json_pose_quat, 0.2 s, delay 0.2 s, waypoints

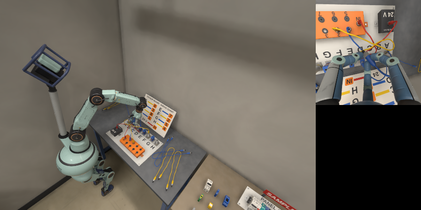R 394 -202 191, -17 25 -95, 57 81 11, 17, tips 0 -22 147, 13 7 147, -12 4 146. Base. Camera -207 -948 1191, 60 48 -64, 67 -74 7
{"arm": {"position": [0.394, -0.202, 0.191], "rotation": [0.119, -0.289, -0.945, -0.097], "gripper": 0.017, "thumb": [0.000, -0.022, 0.147], "index": [0.013, 0.007, 0.147], "middle": [-0.012, 0.004, 0.146]}, "base": [0.000, 0.000, 0.000]}

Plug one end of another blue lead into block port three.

{"arm": {"position": [0.355, -0.273, 0.175], "rotation": [0.008, -0.448, -0.872, -0.199], "gripper": 0.001, "thumb": [0.000, -0.023, 0.147], "index": [0.004, 0.006, 0.143], "middle": [-0.003, 0.004, 0.143]}, "base": [-0.001, 0.000, 0.000]}
